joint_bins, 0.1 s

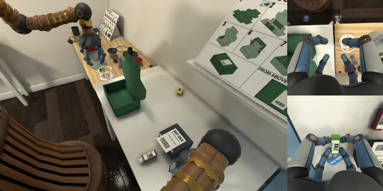R joints 78 51 -94 89 51 -86 -31, 601 -504 68, 0 1 -100, 72 70 1, 39, tips 0 -29 178, 31 1 178, 2 30 178, -29 -2 178. L joints 87 46 -103 127 47 -106 -6, 475 322 177, 0 0 -100, -71 70 0, 70, tips 0 45 179, 45 0 179, 0 -45 179, -44 0 179. Torso joints 512. Base. Camera 367 -547 651, 36 62 -70, 88 -47 3

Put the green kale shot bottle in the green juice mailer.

130 127 127 139 127 123 134 31 128 128 128 128 127 128 127 128 128 128 128 128 128 128 128 128 128 128 128 91 128 128 128 128 128 128 128 128 128 128 128 128 128 128 128 128
